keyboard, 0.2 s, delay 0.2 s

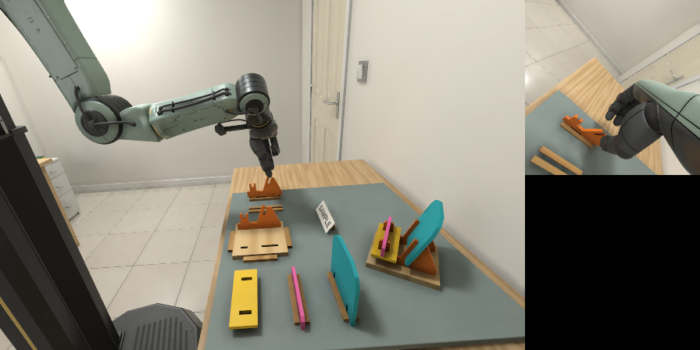R -1 285 691, 21 98 0, -3 0 100, 30, tips 20 31 149, 31 81 150, 8 81 150, -13 48 79. Camera 1241, -3 41 91, 100 6 0

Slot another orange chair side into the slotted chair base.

> a1 f26 x8 thumb 0 7 -1 index 0 -2 0 middle 0 -3 -1 ring 0 0 -1
